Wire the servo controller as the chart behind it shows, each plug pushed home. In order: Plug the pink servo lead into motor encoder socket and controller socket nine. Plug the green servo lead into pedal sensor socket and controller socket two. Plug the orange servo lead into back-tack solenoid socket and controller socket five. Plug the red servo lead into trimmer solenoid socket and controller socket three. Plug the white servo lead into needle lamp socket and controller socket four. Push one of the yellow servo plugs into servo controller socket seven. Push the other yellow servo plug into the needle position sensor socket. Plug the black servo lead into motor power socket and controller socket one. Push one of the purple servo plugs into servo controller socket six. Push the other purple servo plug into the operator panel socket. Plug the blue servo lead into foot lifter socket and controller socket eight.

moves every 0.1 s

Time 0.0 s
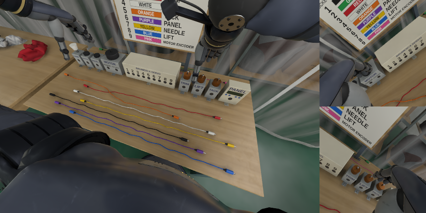C559 R529562322500600500537500593096t515488623i521606624m504606625r487607622l472604602e597518274 L425556343500600500463500407096t515512623i521394624m504394625r487393622l472396602e369559283 E522558

hold
Lm500502500
Li498500500m500519499r500511501l500502501
Li496500500m500544485r500542494l502524507
Li495500500m502554462r502563467l506554496
Lm502539457r503549448l507560467
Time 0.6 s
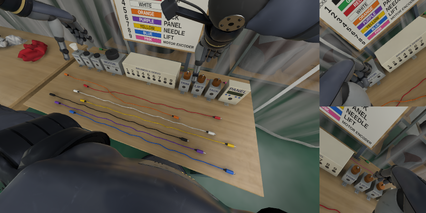C559 R529562322500600500537500593096t515488623i521606624m504606625r487607622l472604602e597518274 L425556343500600500463500407085t515512623i518395624m504430616r487426619l473413608e369559283 E522558

Li498500500m502516471l505536455
Ll501509467
Lm500501494r500500496l500499486
Lm500500495r500500498l500499496
Rm500498500 Lr500499496l500499497
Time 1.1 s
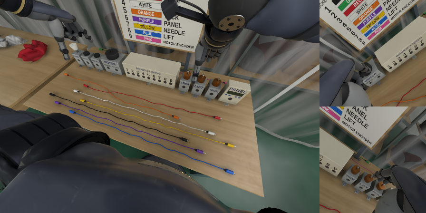C559 R529562322500600500537500593096t515488623i521606624m504606625r487607622l472604602e597518274 L425556343500600500463500407071t515512623i515394624m506457576r490461570l479462562e369559283 E522558

Ri498500500m500481499r500489501l500498501
Ri496500500m500456485r500458494l502476507
Ri495500500m502446462r502437467l506446496
Rm502461457r503452448l507440467
Ri498500500m502484471l505464455
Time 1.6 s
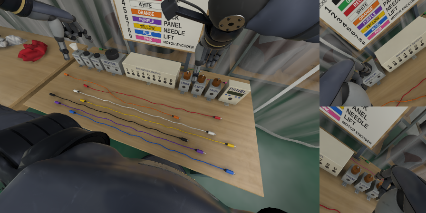C559 R529562322500600500537500593073t515488623i516604624m506547590r489542589l477547595e597518274 L425556343500600500463500407072t515512623i515394624m506457574r490460566l478461560e369559283 E522558

Rl501491467
Rm500499494l500501486
Rt500501500i500499500m500500495r500500495l500501495 Lt500499500i500501500
R503501498t500509501i500491501l500501497 L502503501t500491502i500509502
R507503494t500514501i500488501 L504508502t500487501i500512501
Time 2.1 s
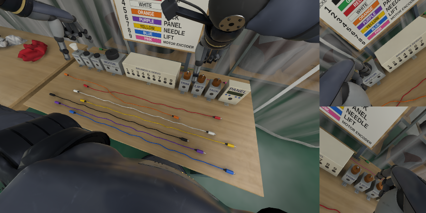C559 R530562322500600500537500593066t515491624i515601625m506543574r490540567l479539560e598518273 L425556344500600500463500407067t515509624i515398625m506457574r490460566l478461560e369559282 E522558

R507504494t500515501i500485501 L505508501t500486501i500515501
Rt500513500i500486500 Lt500489500i500512500
Rt500513500i500487500 Lt500489500i500512500
Rt500513500i500488500 Lt500488500i500512500
Rt500512500i500488500 Lt500489500i500512500
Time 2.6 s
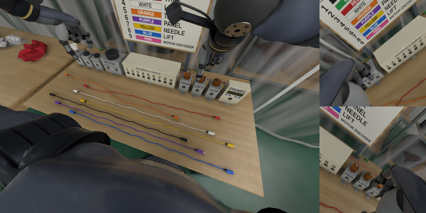C559 R532563321500600500537500593032t515514624i515579625m506543574r490540566l478539560e599519272 L426558344500600500463500407035t515489625i515420625m506457574r490460566l478461560e369560282 E522558

Rt500510500i500488500 L500500500t500490500i500512500
Rt500509500i500493500 Lt500491500i500511500
Rt500508500i500495500 Lt500491500i500505500
Rt500503500 Lt500499499i500503499
R500498500 L500498500t501488497i502515496m500500499r500500498l501500498
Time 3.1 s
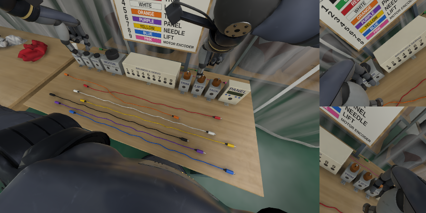C559 R532563321500600500537500593013t515527625i516567625m506543574r490540566l478539560e599519272 L426558344500600500463500407015t515476625i516433625m506457574r490460566l478461560e369560282 E522558

R500493500t501509497i501489497m500500499r500501498l501500499e500493500 L500493500t500496500i500501500m500500501r500500499l501500500e500493500
R501487500t500502499i500498499m500500501r500501500l501500500e500486500 L500487500t501488498i501508498m500500499r500500499l500500499e500486499
R501481499t500509498i500493498m500500499r500500499l500500499e500481500 L500481499t499504501i498493502m500499500l500500501e500481499
R500477499t501513497i502489497m500500497r500500497l500500497e500479500 L500477499t499503501r500500501e500478501
R500473500t501514496i502487496e499476499 L500473500m500500501e501476503
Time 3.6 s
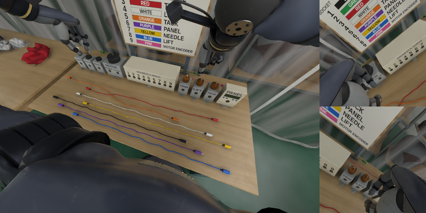C559 R532562321500600500537500593002t516534623i516559623m506543573r490540565l479539559e599517272 L426558344500600500463500407007t516469624i516438625m506456573r490460565l479461559e369558282 E522558

R500476500t499491503i498509503m500500502r500500502l500500501e500477499 L500476500i500498500e500477502
R500479500m500500502r500500502l500500502e500479500 L501479500e500479500
R500479500t499489503m500500502r500500502e500479500 L501478500e500479500
R500478500m500500501r500500501l500500501e500479500 L500478500e500478500
R500480500e500480500 L500480500e500480499
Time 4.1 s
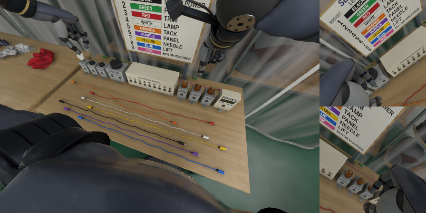C559 R532561321500600500537500593010t515529625i515565626m506543574r490540565l478539559e599518272 L426556344500600500463500407011t515472625i515435625m506456574r490460566l479461560e369558283 E522558

R500480500e500480500 L500481500e500481500
R500480500e500480500 L500480500e500481500
R500480499e500480500 L500480500e500480500
R500480499e500480500 L500480499e500480500
R500480500e500480500 L500480499e500480500
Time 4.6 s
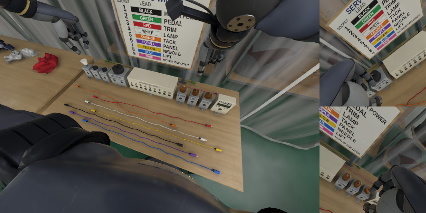C559 R532561321500600500537500593011t515528625i515565626m506543574r490540566l478539559e599518272 L426556344500600500463500407011t515472625i515435625m506456574r490460566l479461560e369559283 E522558

R500480500e500480500 L500480500e500480500
R500481500e500480500 L500480500e500480500
R501481500e500481500 L500481500e500480500
R501483500e501482500 L501483500e500482499
R500487500e501484501 L501488500e499485497
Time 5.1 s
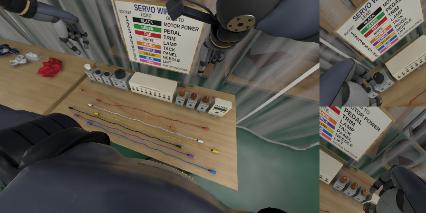C559 R532561321500600500537500593011t515528625i515565626m506543574r490540566l478539559e599517272 L426556344500600500463500407011t515472625i515435625m506456574r490460566l479461560e369558283 E522558

R500494500e500491501 L500494500
hold
hold
R500499500
hold
